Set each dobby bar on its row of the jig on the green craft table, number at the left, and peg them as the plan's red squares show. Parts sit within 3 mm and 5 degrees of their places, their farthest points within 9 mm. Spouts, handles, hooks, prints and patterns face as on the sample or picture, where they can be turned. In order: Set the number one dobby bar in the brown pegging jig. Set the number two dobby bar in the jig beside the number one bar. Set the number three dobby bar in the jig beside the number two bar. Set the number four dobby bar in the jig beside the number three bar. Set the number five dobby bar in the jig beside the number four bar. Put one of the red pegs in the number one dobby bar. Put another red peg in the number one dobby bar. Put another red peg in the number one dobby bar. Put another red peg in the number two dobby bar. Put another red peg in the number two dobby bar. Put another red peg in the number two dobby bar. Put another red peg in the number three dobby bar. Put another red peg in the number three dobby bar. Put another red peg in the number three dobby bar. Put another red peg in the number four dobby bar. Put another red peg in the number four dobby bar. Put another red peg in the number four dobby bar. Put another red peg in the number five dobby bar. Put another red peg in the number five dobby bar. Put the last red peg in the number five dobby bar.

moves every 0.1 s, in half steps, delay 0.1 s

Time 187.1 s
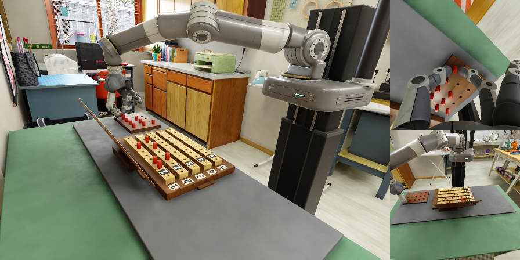C522 R417574482502600507530493595014t500481676i530622660m500518678r470624657e504482440

Rt500502500m500499500
Rt500510496i500501499m500483493r500497503
R502498501t500521489i500498502m500467482r500493506
R502486501t500530483i500494505m500456471r500493506
R503468497i500492506m500457473r500492506
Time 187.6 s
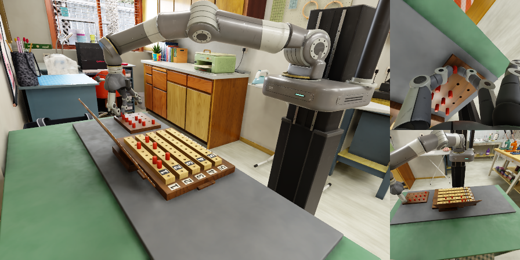C522 R417574483502600507530493595007t500484676i530620661m500514678r470622659e504482440

R509444489i500492506m500457472r500492506
R518428476i500493505r500492506
R538436451i500493505r500492505e530440436
R556456430r500492505e539444412
R564476418r500492505
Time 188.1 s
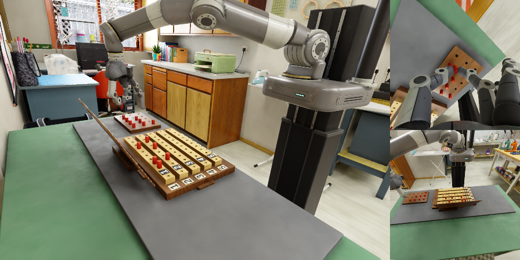C522 R422560477501600507530493595006t500485675i530610669m500514677r470610668e509470432

R566490415i500500499r500492505
R566498415
R566502415t500528485i500501499
R568502413i500494503
R568500416i500492504e562476432
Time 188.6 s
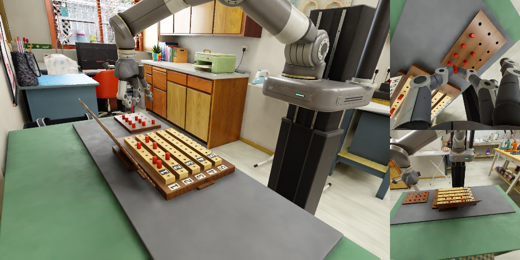C522 R440557454501600507530493595006t500485675i530607670m500514677r470600675e524457408

R568498416e564480436
R566500415i500494503e567480442
R566500415i500494502e567482447
R568500416
R566500415
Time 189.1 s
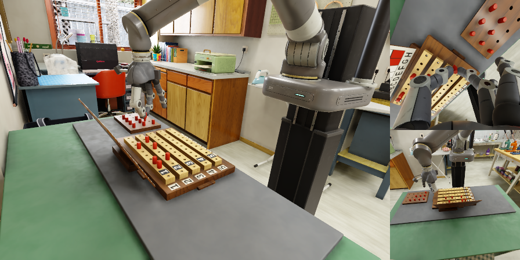C522 R459557430501600507530493595006t500485675i530597675m500514677r470600675e543451391

R566500415
R565502416
R565502416
R565504419
R560510425e563504470
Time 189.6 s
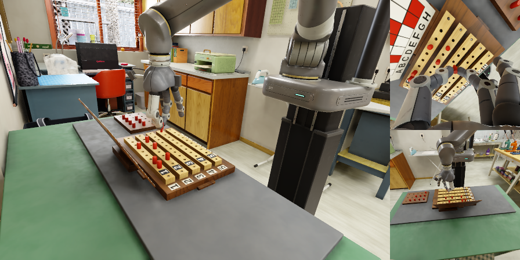C522 R477557407501600507530493595006t500485675i530594676m500514677r470600675e563447380

R543520445e544514474
R527526466
R512524484
R504520495
hold
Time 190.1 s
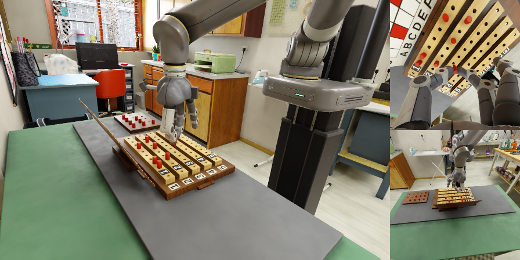C522 R488562393502600507530493595006t500485675i530594676m500514677r470600675e574449374

R500504500
hold
hold
R498504499
R498510499
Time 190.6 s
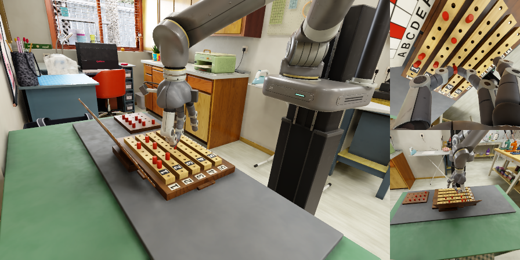C522 R488564393502600507530493595006t500485675i530594676m500514677r470600675e573450374

R500514500
R500516500
R500520500
R500524500
R500530500
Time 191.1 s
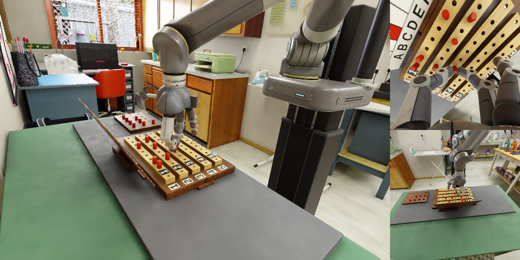C522 R488568393502600507530493595006t500485675i530594676m500514677r470600675e572452373

R501532498
R501526498
R502526501
hold
hold
R502514501t500521490m500465482
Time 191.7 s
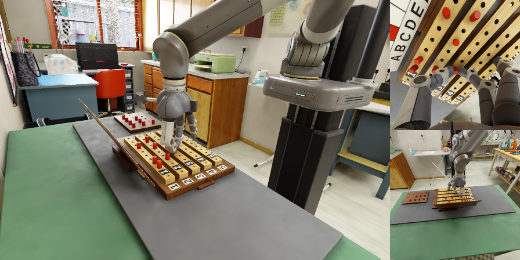C522 R487570393502600506530493595005t500487673i530594676m500515676r470600675e571454372

R502502501t500507497m500487495
R502500501t500499500m500500501
R502500501t500498500m500501500
R500498500t500497500m500502500
R500494500m500502499
R500482500t500497500i500504498r500503498
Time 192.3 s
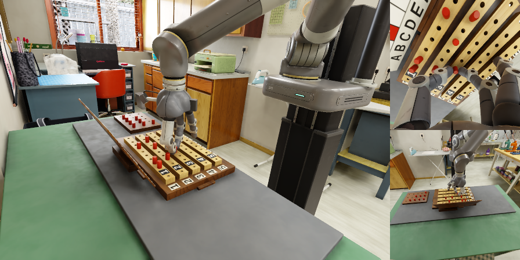C522 R488570393502600507530493595011t500483674i530594676m500518678r470600675e571453373

R499470504t500498500m500501500
R489458522t500497501i500512494m500501501r500511493
R473452543t500497501i500518490m500502501r500516490
R458462567t500496501i500516490r500516489
R448480584i500516489r500513490e441494528
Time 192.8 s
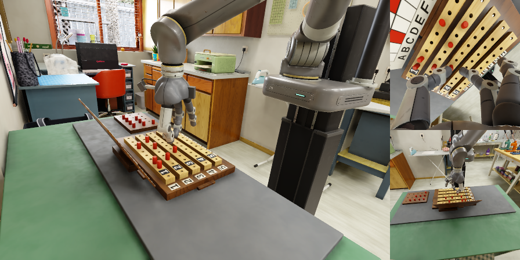C522 R485560397502600507530493595016t500480675i530605670m500520678r470610669e570448376

R445494590i500512491r500506495
R444500589t500498501i500509493r500503497
R444500589i500504497m500501501r500505496
R445500590i500503498m500501500r500505496
R445498590m500501500
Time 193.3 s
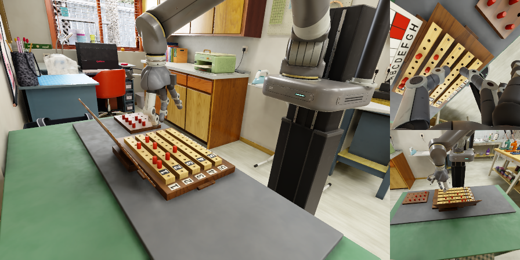C522 R470558421503600507530493595021t500477676i530623658m500521678r470620661e552448386

R445498590
R445500590
R445500590r500502498e438522550
R445500590e440526551
R445502587
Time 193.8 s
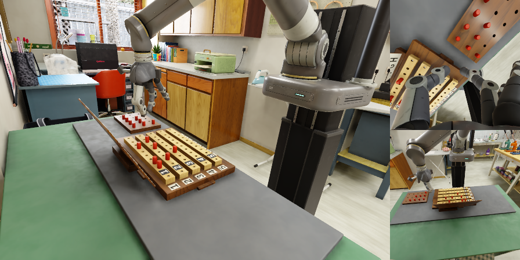C522 R454558447503600507530493595022t500476676i530625657m500522678r470623659e534451399

R445506587r500503497
R446514586
R457534574
R468554555
R483558528
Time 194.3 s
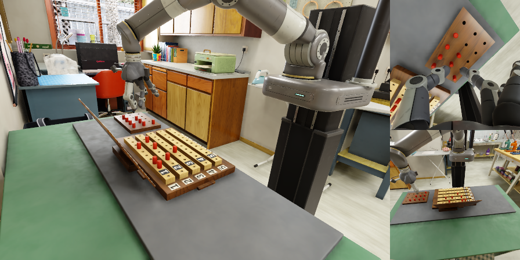C522 R440562470503600507530493595022t500476676i530625657m500522678r470622659e518460417

R495548506
R500534497
R501522498
R501512498
hold
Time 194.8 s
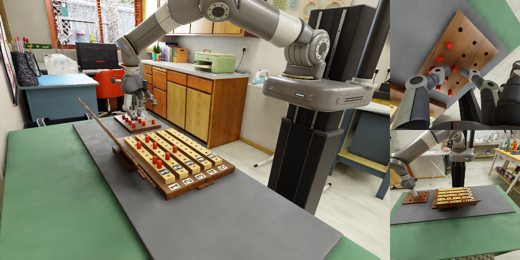C522 R438573474502600507530493595022t500476676i530625657m500522678r470622659e513467420

hold
hold
R500502500t500505500m500496500r500502498
Rm500495500
R502502501t500505500
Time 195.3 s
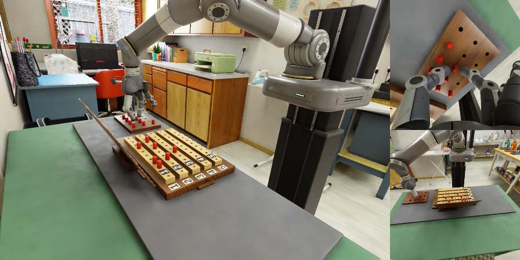C522 R438574474502600507530493595021t500477676i530625657m500521678r470622659e514467420

Rt500505500m500495500
Rt500505500m500495500
Rt500505500m500495500
Rt500506497i500499501m500491496
R500498500t500517492i500494505m500474487r500499500
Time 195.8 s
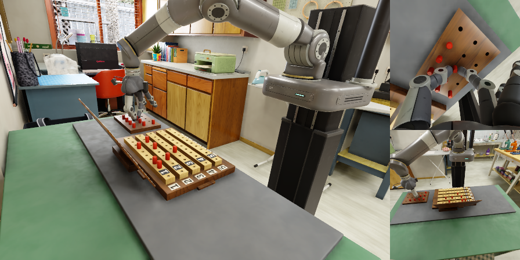C522 R438574474502600507530493595010t500483676i530625657m500516679r470621660e514467420

R500486500t500527485i500493506m500459474r500496503
R500470497t500529484i500493506m500457472r500493505
R506446490t500529484i500492506m500456472r500494504
R515430476i500492506r500497502e525460477
R531436450i500492506r500499500e541456456
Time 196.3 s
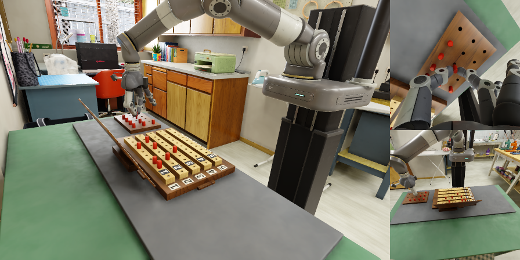C522 R438568473502600507530493595006t500485675i530617664m500514677r470609669e515463419

R544456425i500492505e551458441
R552476413i500492505
R556490408
R556498408i500494503r500505497
R556500408
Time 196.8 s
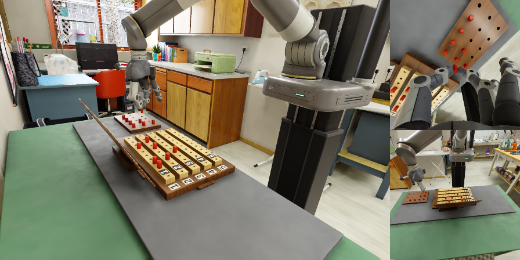C522 R450557453501600507530493595006t500485675i530605672m500514677r470603674e530452403

R556500408i500495502
R555500410i500495502e564490447
R555502410i500495502e565494450
R556502408e566494454
R555500410
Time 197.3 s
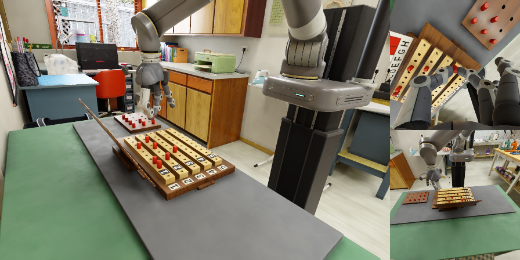C522 R466557428501600507530493595006t500485675i530597675m500514677r470608671e548448388

R556500411
R554504414
R548510420
R536520441
R522526463
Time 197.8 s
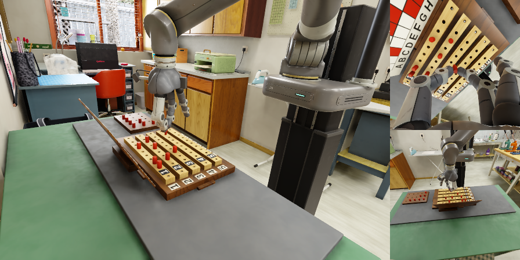C522 R481558403502600507530493595006t500485675i530595676m500514677r470608671e567447378

R510526482
R504520495
R502510501
R499502502
hold
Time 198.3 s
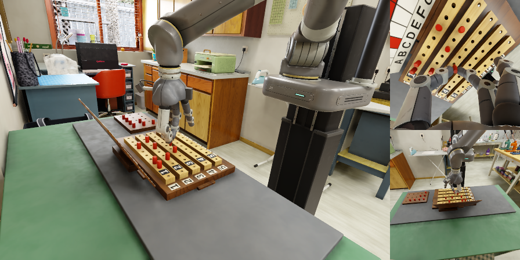C522 R484563398502600507530493595006t500485675i530595676m500514677r470608671e569450376

hold
R502506501
R503510500
R501514498
R501516498
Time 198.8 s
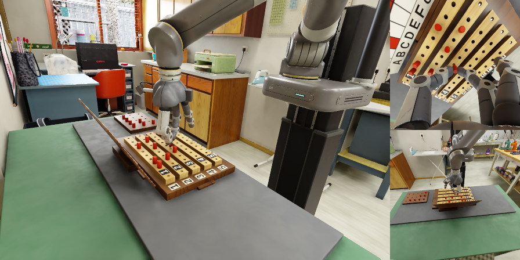C522 R484565398502600507530493595006t500485675i530595676m500514677r470608671e568450375

R500522500
R500524500
R500528500
R501530498e495522490
R501526498
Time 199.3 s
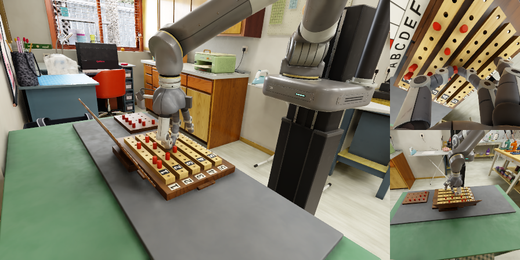C522 R484570398502600507530493595005t500486674i530595676m500514677r470608671e567453375

R500526500
hold
hold
R502514501t500521490m500465481
R502504501t500507497m500487495
R500500500t500499500m500500501
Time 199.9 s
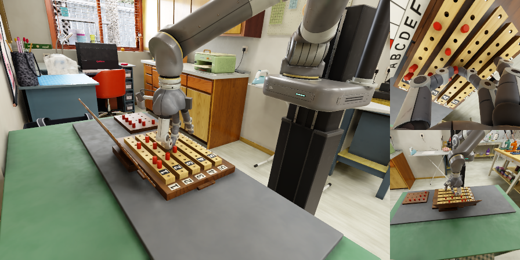C522 R484570398502600507530493595005t500487674i530595676m500515677r470608671e567454374

R500500500t500498500m500501500
R500498500t500497500m500502500
R500494500t500497500m500503499
R500482500
R499470504
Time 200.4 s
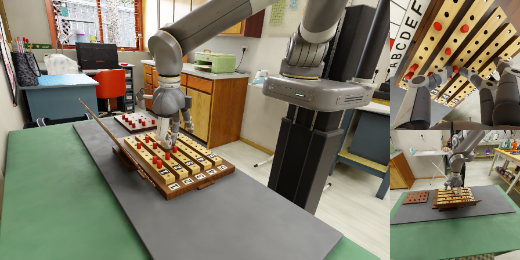C522 R484569398502600507530493595013t500483674i530595676m500519678r470608671e567453374

R492458525t500497500i500513493r500508495
R482452548t500496501i500517491m500501500r500511492
R471462573t500496502i500517490m500501501r500508494
R465480592i500515489r500506495
R461494599t500498501i500513490r500505496
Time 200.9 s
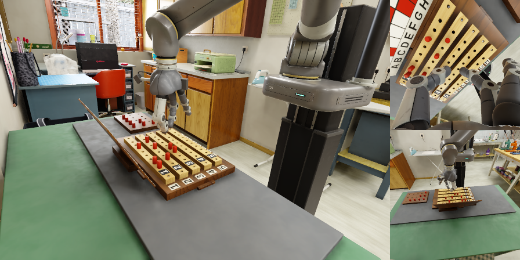C522 R479558410502600507530493595019t500478675i530612667m500521678r470616665e564446379

R461498599e439502534
R461500599t500499500i500506496r500505496
R463500598r500505495
R461500599i500501499r500505496
R461500599r500505496
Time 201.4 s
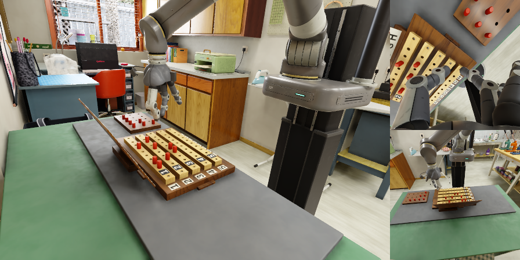C522 R469558438502600507530493595021t500477676i530624657m500521678r470620661e547446390

R463506598
R464514593r500503497
R470534580
R477554560e452540530
R488556532e467540514
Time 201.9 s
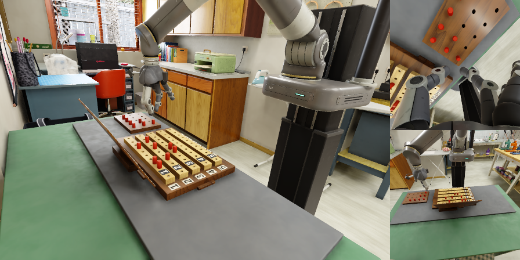C522 R459563462503600506530493595021t500477676i530624657m500521678r470625657e530449405

R498548509e483528501
R501534498e491520495
R501522498
R500510497
R501504498
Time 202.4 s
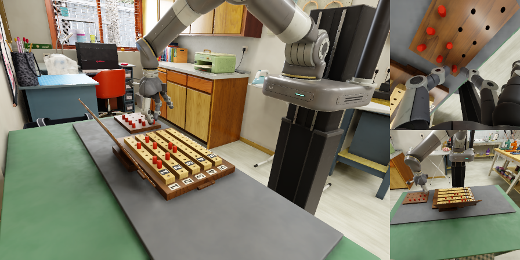C522 R458574465502600507530493595021t500477676i530624657m500521678r470625657e525457406

hold
hold
R500502500t500504500m500495500
R500502500t500505500
R500502500t500505500m500494500
Rt500505500m500494500
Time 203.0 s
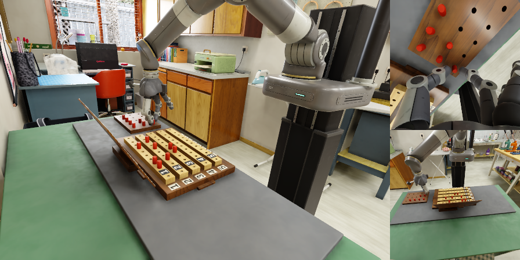C522 R458574465502600507530493595016t500479676i530624657m500518678r470625657e525458406

Rt500505500m500494500
Rt500505498m500492497r500499501
Rt500516493i500494505m500474487r500494505
R500498500t500527486i500493506m500459475r500493506
R500488500t500530484i500492506m500456471r500492506
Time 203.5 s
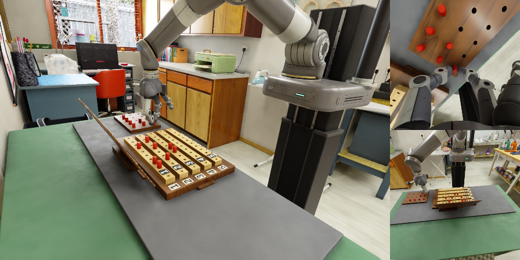C522 R458574465502600507530493595008t500483676i530623658m500514678r470623658e525458406

R501472498t500530484i500492506m500455471r500492506
R502450491t500527486i500492506m500458474r500492506
R503434481t500522489i500492505m500465480r500492505
R510438453t500517493i500492505m500472486r500492505
R518452425t500518492i500492505m500471485r500492505
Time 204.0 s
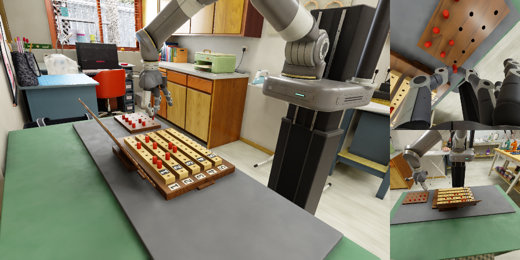C522 R459564463502600507530493595006t500484675i530611667m500513678r470611668e529451405

R519472408t500521490i500492505m500466481r500492505
R520488404t500524488i500492505m500462478r500492505
R520496404t500527486i500492504m500459474r500492504e548504451
R522500402t500529484m500455471
R521508406
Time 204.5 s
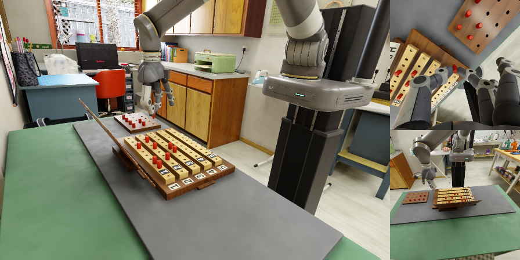C522 R464557439502600507530493595006t500484675i530599675m500513678r470599675e543447393

R517514419i500497501r500497501
R512520444t500527486m500458473
R508526467t500524488i500498501m500461477r500498501
R502524486t500519492i500495502m500468483r500495502
R500518494t500513495m500476489
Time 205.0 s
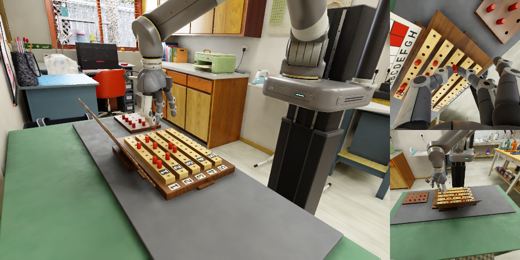C522 R468561420502600507530492595006t500484675i530594676m500514678r470594676e551450385

Ri500498501m500477489r500498501
R502502501i500502499r500502499
hold
hold
R500504500
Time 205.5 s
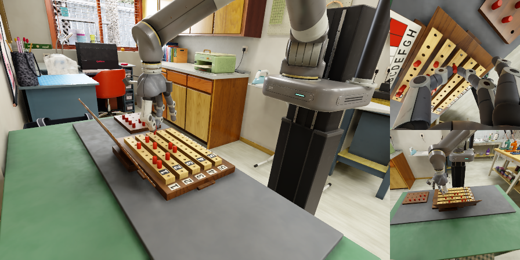C522 R468564419502600507530493595007t500484676i530592677m500514678r470592677e550451384

R503510500
R502514501i500501500r500502499
R500516500
R498522499
R498526499
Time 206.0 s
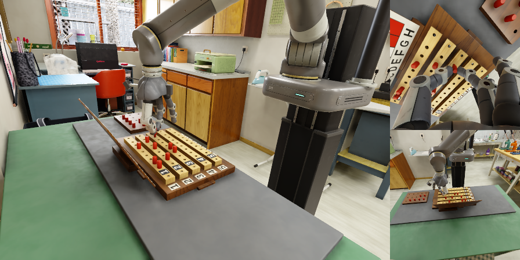C522 R468566419502600507530493595007t500484675i530594677m500514678r470594676e550453384

R501528498t500517492i500501500m500473486
R501530498t500520491m500468483
R501528498t500522490m500464480
R502526501t500524488m500460477
Rt500527486m500456473
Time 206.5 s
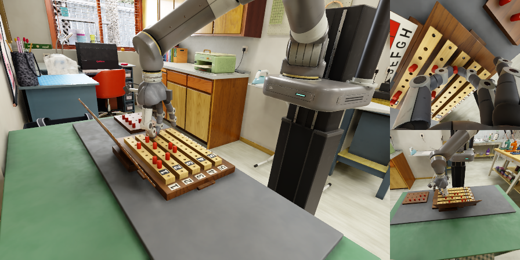C522 R468570419501600507530493595006t500485674i530595677m500514677r470594676e548455383

Rt500528485m500455471
hold
Rm500455472
R502522501t500521490m500464481
R502514501t500507497m500486495
R502504501t500499500m500500501
R500500500t500498500m500501500
R500500500t500497500m500502500
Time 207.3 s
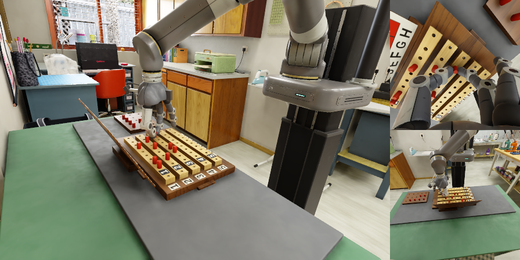C522 R468570419502600507530493595008t500484674i530595677m500515678r470594676e549455383

R502498501t500496500m500503499
R500494500
R500482500
R497470503t500498501i500514492m500502501r500514493
R484458521t500497501i500517491r500517491e494486513
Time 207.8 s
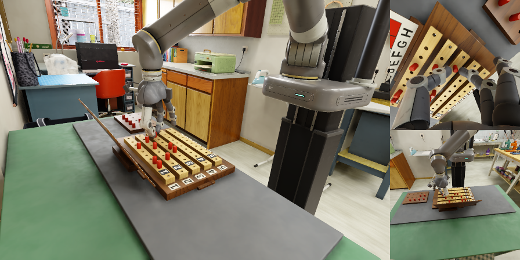C522 R468568419502600507530493595016t500480674i530595677m500519677r470594676e549454384

R467452541i500517490m500502500r500521488e479486524
R449464562i500514490m500501500r500517488e456494538
R439480576t500498501i500511491r500512490e438506547
R433494583i500512490r500505495
R435498581r500503497
